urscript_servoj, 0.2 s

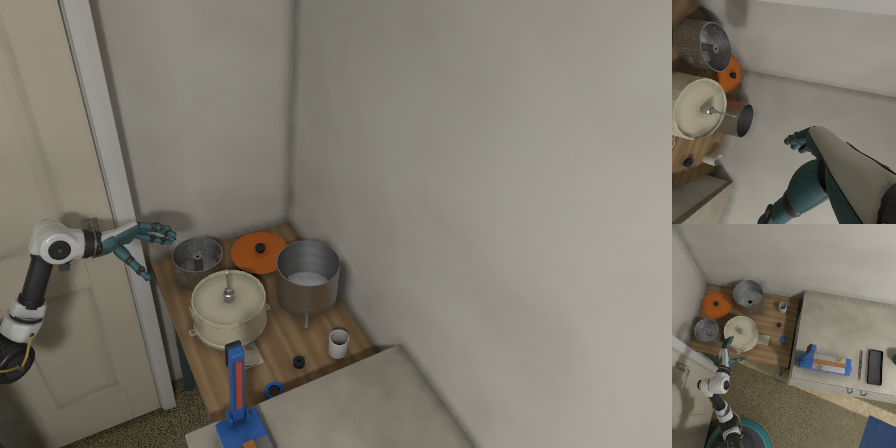R joints 36 -2 109 -32 -80 -50, 555 -348 426, 28 -82 -49, 96 28 8, 96, tips 15 -12 123, 21 106 124, 4 106 125, -13 107 122, -28 104 102. Torso joints 397. Base. Camera -75 -1102 1390, 67 32 -67, 49 -87 8
servoj([0.6363, -0.0426, 1.9100, -0.5565, -1.3894, -0.8812])
rq_move(0)
set_thumb([0.015, -0.012, 0.123])
set_index([0.021, 0.106, 0.124])
set_middle([0.004, 0.106, 0.125])
set_ring([-0.013, 0.107, 0.122])
set_little([-0.028, 0.104, 0.102])
set_torso([0.397])
set_base([0.000, 0.000, 0.0000])

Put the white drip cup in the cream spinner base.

servoj([0.6345, -0.0360, 1.9076, -0.5505, -1.3884, -0.8769])
set_base([0.017, -0.013, 0.0000])
